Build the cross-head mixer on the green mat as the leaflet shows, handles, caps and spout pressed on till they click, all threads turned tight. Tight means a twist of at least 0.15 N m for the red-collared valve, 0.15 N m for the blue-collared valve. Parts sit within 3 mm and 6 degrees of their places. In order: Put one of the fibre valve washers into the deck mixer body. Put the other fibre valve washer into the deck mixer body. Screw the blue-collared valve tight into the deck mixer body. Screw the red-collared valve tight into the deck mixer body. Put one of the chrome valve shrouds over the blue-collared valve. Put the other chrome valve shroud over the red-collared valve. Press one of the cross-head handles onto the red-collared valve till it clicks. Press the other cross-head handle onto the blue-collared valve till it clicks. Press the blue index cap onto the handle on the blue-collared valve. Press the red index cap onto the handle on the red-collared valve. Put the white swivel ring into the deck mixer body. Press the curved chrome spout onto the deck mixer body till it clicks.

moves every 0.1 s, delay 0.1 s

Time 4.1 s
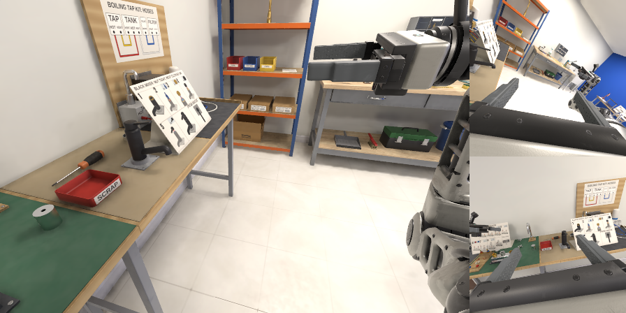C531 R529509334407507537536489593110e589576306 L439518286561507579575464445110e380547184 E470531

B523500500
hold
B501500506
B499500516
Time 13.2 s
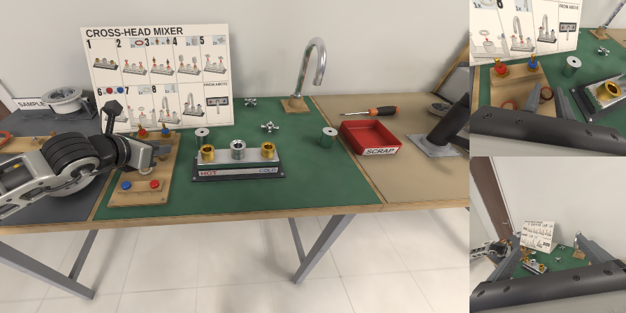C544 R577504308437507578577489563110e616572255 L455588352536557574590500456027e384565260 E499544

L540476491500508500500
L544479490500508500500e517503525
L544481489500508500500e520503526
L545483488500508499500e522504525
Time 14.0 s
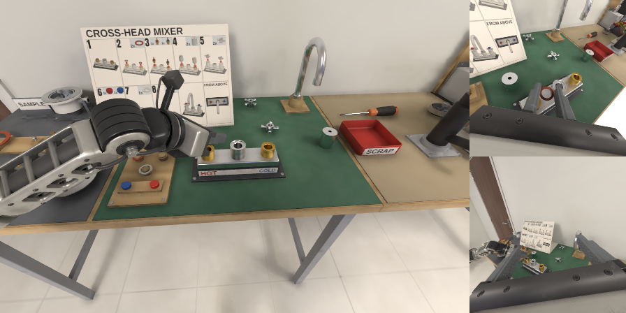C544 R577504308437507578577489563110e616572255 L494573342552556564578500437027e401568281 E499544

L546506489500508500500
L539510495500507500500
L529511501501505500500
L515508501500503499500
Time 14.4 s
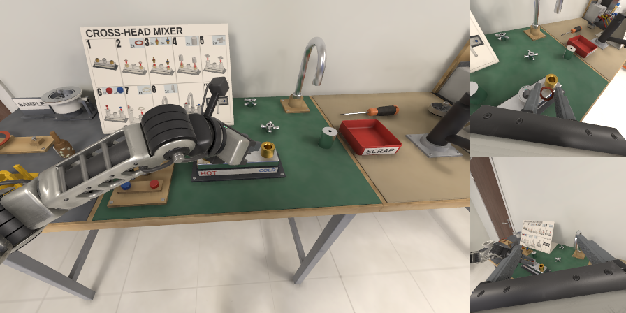C544 R577504308437507578577489563110e616571255 L513576339559556558570500428027e416572289 E499544

hold
L500500500500500500500
hold
L501500501
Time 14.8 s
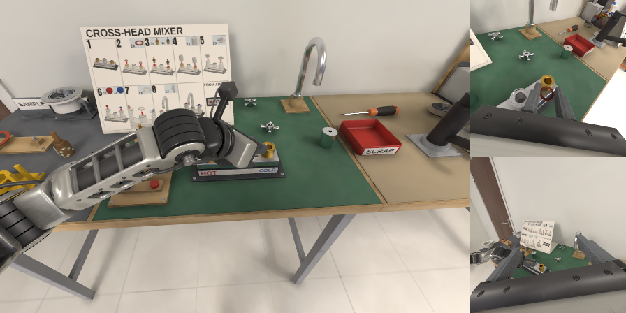C544 R577504308437507578577489563110e616571255 L515576339560556557569500428027e417572289 E499544

L507501508
L514502514
L516504515
L514505513
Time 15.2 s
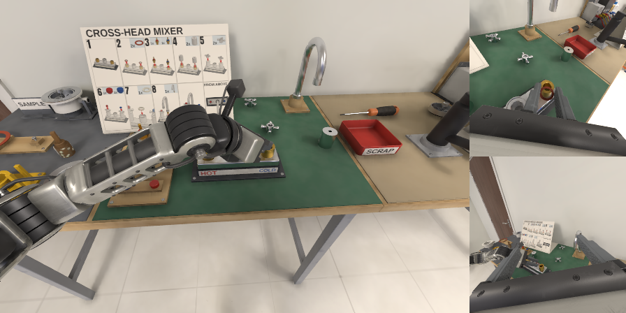C544 R577504308437507578577489563110e616571255 L519578344560557557569500428027e422572292 E499544

L509507509
L505508505
L503506502
L501504501500500500511
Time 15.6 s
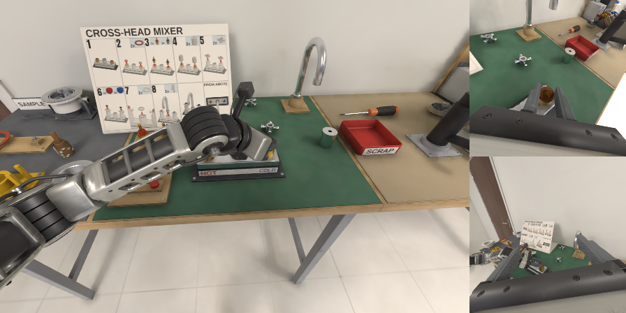C544 R577504308437507578577489563110e616571255 L522580346560556557569500428027e425573292 E499544

hold
hold
hold
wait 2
L498494498
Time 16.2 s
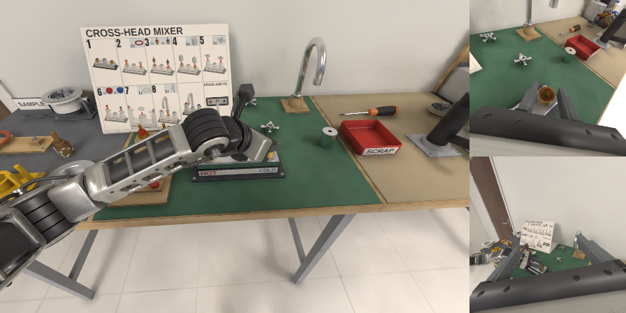C544 R577504308437507578577489563110e616571255 L522581347560556557569500428038e425573292 E499544

L494488496
L482485496500498500500
L467485498500495500504
L454490499500494500500
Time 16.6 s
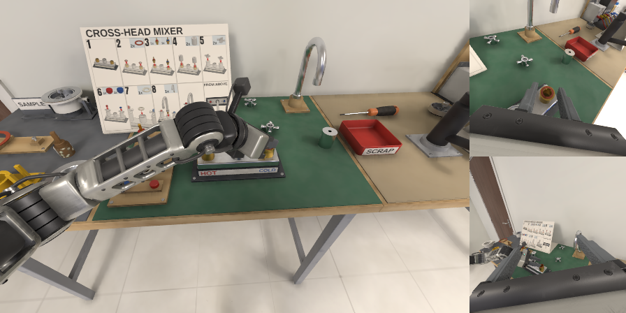C544 R577504308437507578577489563110e616571255 L516576345558556559571500429040e419571291 E499544

L447496500500494500500e458493481
L445501501500493500500e458492477
L445503501500493500500
L445505500500494500500
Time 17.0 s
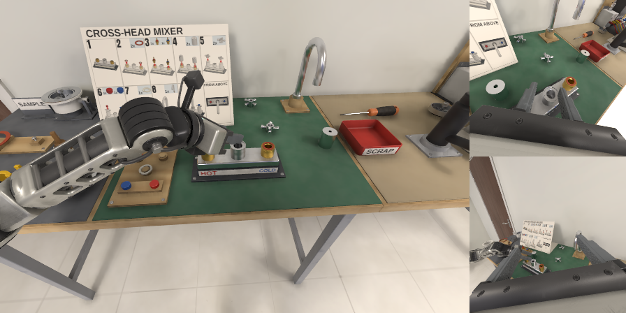C544 R577504308437507578577489563110e616572255 L493574345552556564578500437042e400568281 E499544

L444506500500494500500
L445507500500493500500
L445508500500493500500
L445510500500493500500
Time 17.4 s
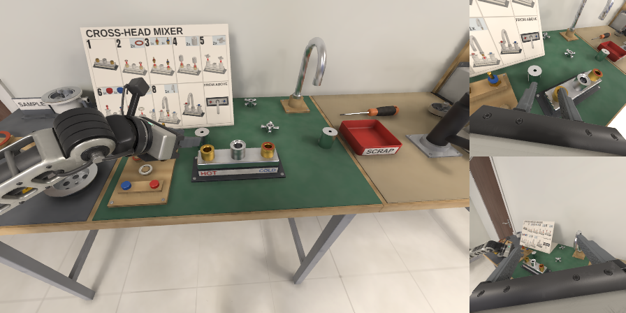C544 R577504308437507578577489563110e616572255 L469577345546556569584500445042e385563264 E499544

L445512500500493500500e474475464
L446514500500493501500e478472467
L448515500499493501500
L459518503499494500500
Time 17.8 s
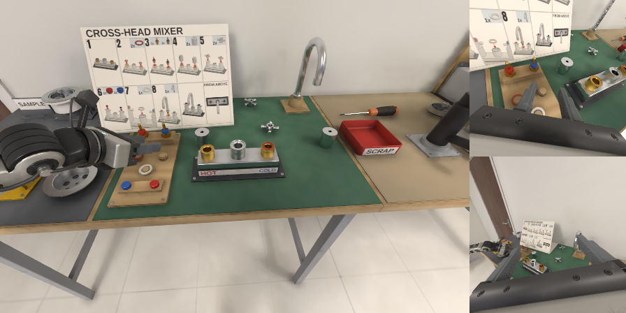C544 R577504308437507578577489563110e616572255 L444583345538556574589500454042e375551250 E499544

L471518506500496500500
L485512504
L495504501500499500500
hold
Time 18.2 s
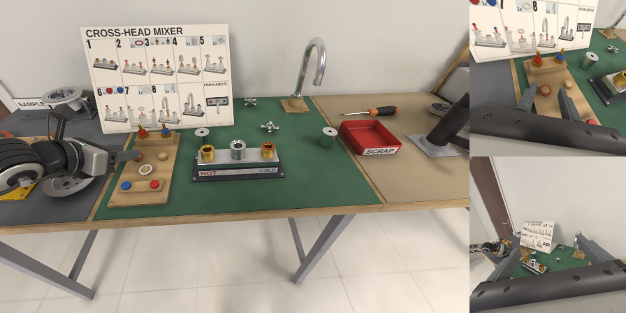C544 R577504308437507578577489563110e616572255 L434588347534556575591500458042e374550247 E499544

hold
L503506506
L506512511
L505514511
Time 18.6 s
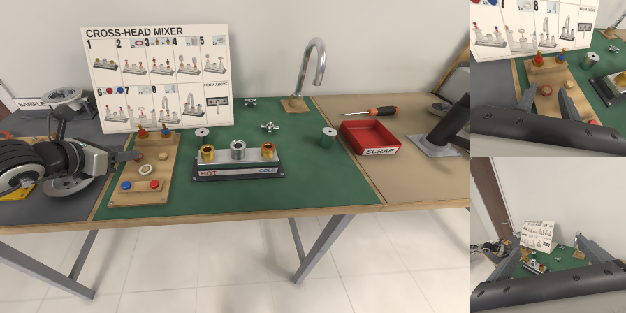C544 R577504308437507578577489563110e616572255 L434590349534556575591500459042e375553249 E499544

L503512508
L502508504
L501504502
hold
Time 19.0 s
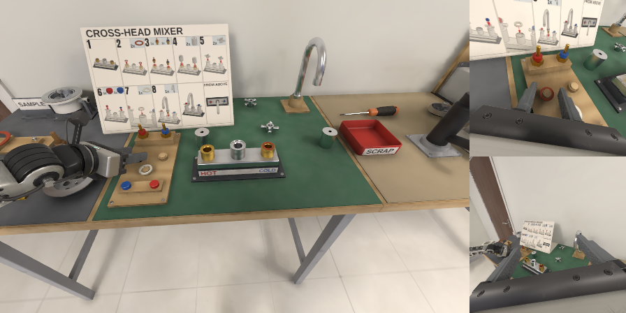C544 R577504308437507578577489563110e616572255 L436595352534556575591500459042e377557251 E499544

hold
L500500500500500500483
hold
hold
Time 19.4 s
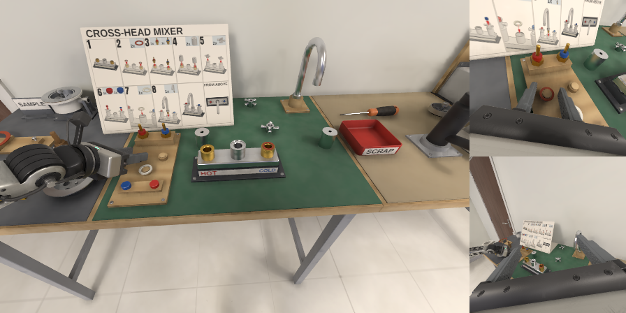C544 R577504308437507578577489563110e616572255 L436595352534556575591500459027e377557251 E499544

L500500500500500500496
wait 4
L500493499
L502486499
L511482496500502500500
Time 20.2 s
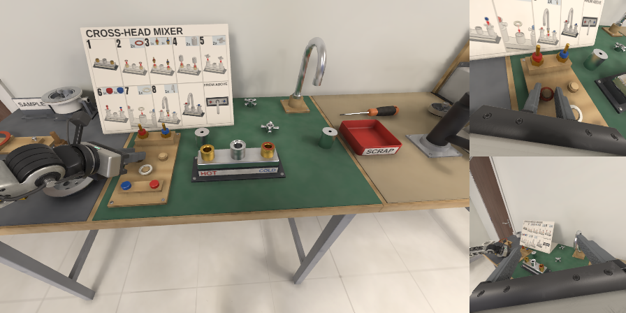C544 R577504308437507578577489563110e616572255 L436594351534556575591500459027e376556251 E499544

L522481492500503500500
L535483486500504500500
L544486482500505500500
L547486480500505500500
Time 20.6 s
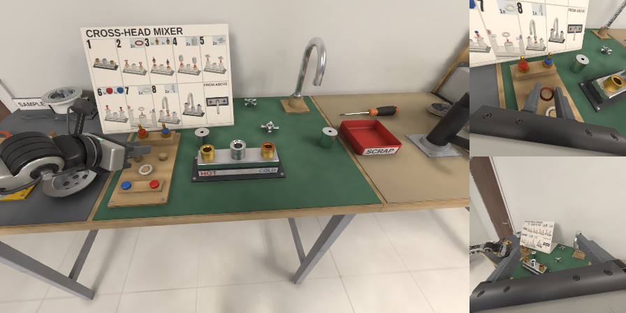C544 R577504308437507578577489563110e616572255 L445586348537557574589500455027e377557253 E499544

L547486480500506500500e513513519
L546486479500506500500e515513522
L545486480500505500500e519514525
L538489488500504500500
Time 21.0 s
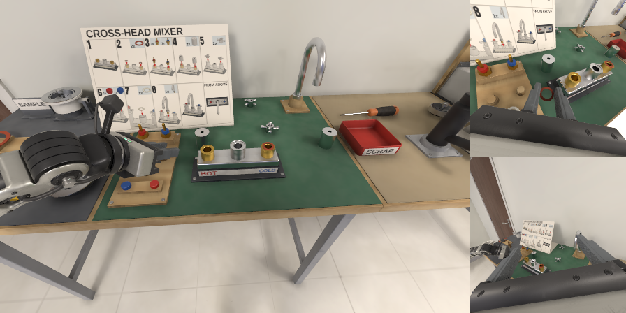C544 R577504308437507578577489563110e616571255 L468579337543556570585500447027e385565264 E499544

L529494497500504500500
L516498500
L506499500
hold
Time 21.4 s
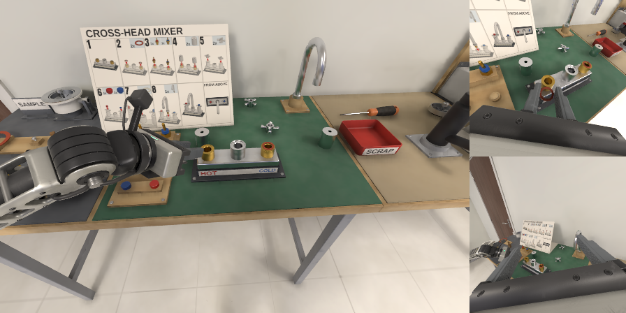C544 R577504308437507578577489563110e616572255 L479577335546556568583501444027e391568270 E499544

hold
L505502509
L511503518
L512504519
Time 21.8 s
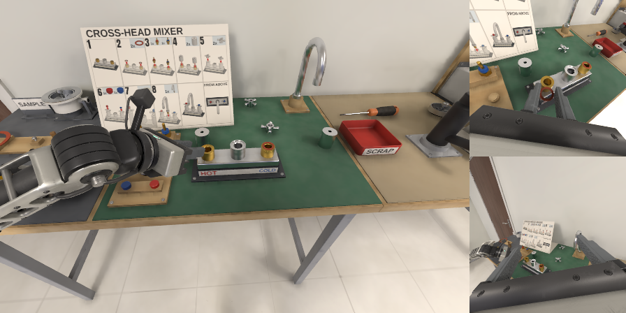C544 R577504308437507578577489563110e616572255 L481577338546556568583500444027e394569273 E499544

L510506515
L507508510
L504508506
L502506503
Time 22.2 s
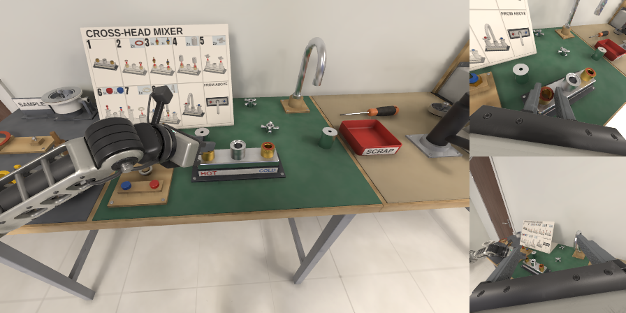C544 R577504308437507578577489563110e616572255 L484579344546556568583500444027e398571276 E499544

L501503501500500500511
L500502500
hold
hold
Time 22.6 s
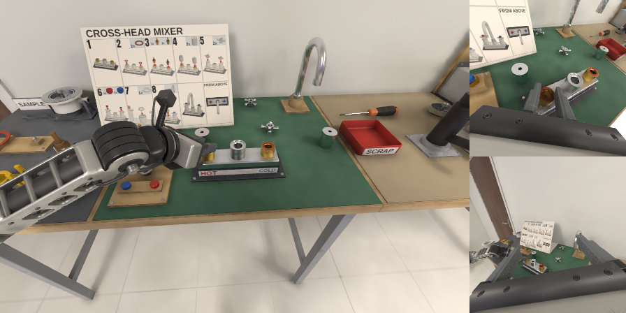C544 R577504308437507578577489563110e616572255 L485581345546556568583500444027e398572275 E499544

hold
hold
L500500500
hold
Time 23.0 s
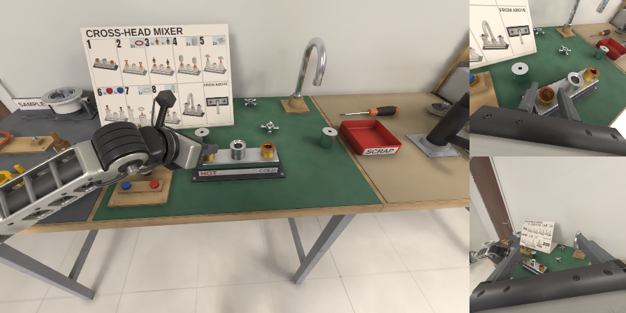C544 R577504308437507578577489563110e616572255 L485581345546556568583500444038e398572275 E499544

hold
hold
L499494498
L496489497499499500500
L488490502492495502500
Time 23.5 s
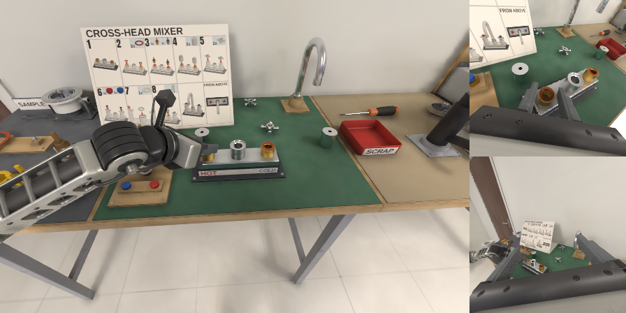C544 R577504308437507578577489563110e616572255 L484580344546557568583500444038e398571276 E499544

L480493509484490504504
L472499518477486506500
L466503523473483507500
L463503525471481508500
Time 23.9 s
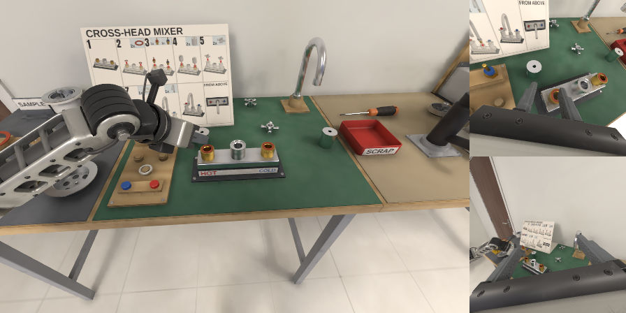C544 R577504308437507578577489563110e616572255 L474578350531576557591493460042e402563285 E499544

L463502524470481508500
L465500521472482508500
L467499519474483508500
L472502517477485507500e526471521
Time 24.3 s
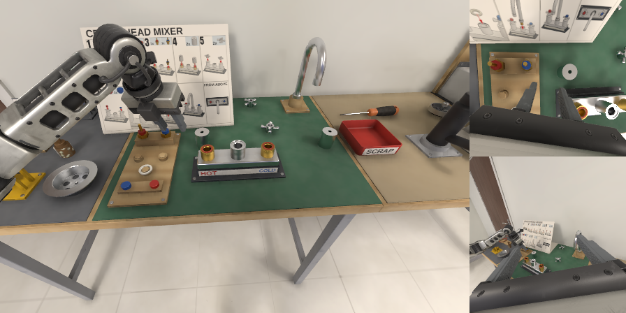C544 R577504308437507578577489563110e616572255 L460579359511595528599493487042e409554294 E499544

L479506514481488506500e524471517
L486505509488492504500
hold
hold
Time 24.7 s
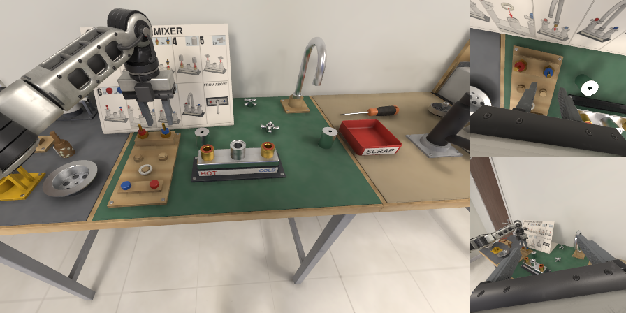C544 R577504308437507578577489563110e616571255 L451580365500600499600500506042e420543302 E499544

hold
L499505505
L499510510
L500514510
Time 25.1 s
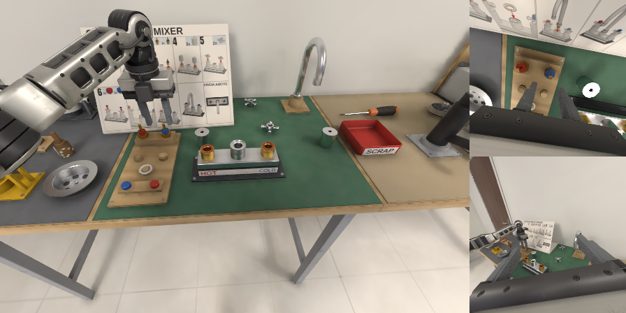C544 R577504308437507578577489563110e616572255 L450581365500600500600500506042e421543302 E499544

L500516508
L500520506
L499521504
L499517502
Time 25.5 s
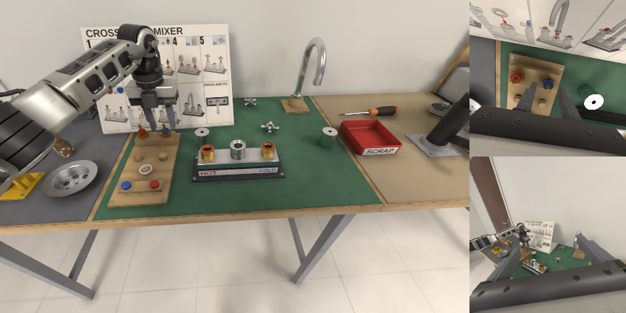C544 R577504308437507578577489563110e616572255 L450588369500600500600500506042e424545303 E499544

L500511501
hold
L500501500
L500500500500500500477
